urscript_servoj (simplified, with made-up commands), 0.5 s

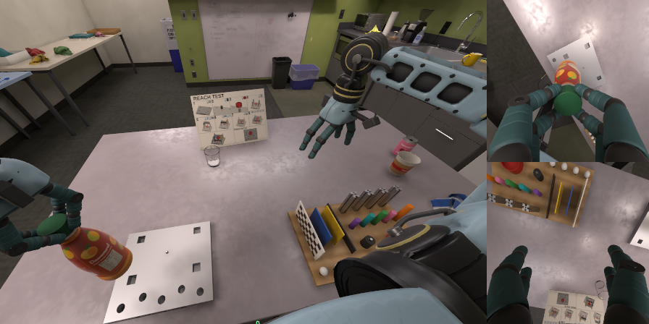R joints 12 103 4 112 -72 100 113, 374 -413 1115, 0 0 -100, 0 100 0, 112, tips 19 -66 131, 19 66 131, -19 66 131, -19 -66 131. L joints 109 55 -81 118 -68 106 26, 376 187 1147, -1 0 -100, 74 -67 -1, 16, tips 19 16 130, 19 -16 130, -19 -13 130, -19 12 130. Torso joints 722. Base. Camera 127 -35 1425, 64 -31 -71, -43 -90 0
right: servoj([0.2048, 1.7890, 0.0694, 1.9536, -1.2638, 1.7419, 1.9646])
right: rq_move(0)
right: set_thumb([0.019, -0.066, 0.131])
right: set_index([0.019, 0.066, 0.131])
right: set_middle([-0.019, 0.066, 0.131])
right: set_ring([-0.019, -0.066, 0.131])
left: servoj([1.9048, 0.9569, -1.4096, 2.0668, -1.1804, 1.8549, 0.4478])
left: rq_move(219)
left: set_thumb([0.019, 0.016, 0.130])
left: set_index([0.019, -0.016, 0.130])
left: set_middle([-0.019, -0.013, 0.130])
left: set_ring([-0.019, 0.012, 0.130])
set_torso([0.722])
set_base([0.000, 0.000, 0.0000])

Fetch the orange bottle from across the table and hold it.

right: servoj([0.2093, 1.7861, 0.0652, 1.9532, -1.2660, 1.7433, 1.9635])
left: servoj([1.9078, 0.9534, -1.4081, 2.0636, -1.1777, 1.8580, 0.4493])
left: rq_move(254)
left: set_thumb([0.017, -0.009, 0.117])
left: set_index([0.024, 0.021, 0.105])
left: set_middle([-0.014, 0.014, 0.114])
left: set_ring([-0.014, -0.017, 0.112])
set_base([0.007, 0.009, -0.0052])
